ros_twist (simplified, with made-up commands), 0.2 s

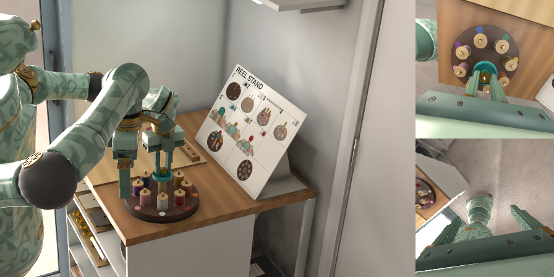R 375 -168 366, 0 0 -100, 0 -100 0, 110. L 447 287 115, 0 0 -100, 91 42 0, 24. Base. Camera 454 -1327 1086, 6 88 -47, 100 -5 5

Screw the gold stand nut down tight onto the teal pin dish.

right_twist: {linear: {x: 0.000, y: 0.000, z: 0.000}, angular: {x: 0.00, y: 0.00, z: 0.00}}
right_gripper: {position: 0.110}
left_twist: {linear: {x: -0.004, y: 0.001, z: 0.000}, angular: {x: 0.00, y: 0.00, z: -0.02}}
left_gripper: {position: 0.039}
cmd_vel: {linear: {x: 0.000, y: 0.000}, angular: {z: 0.00}}
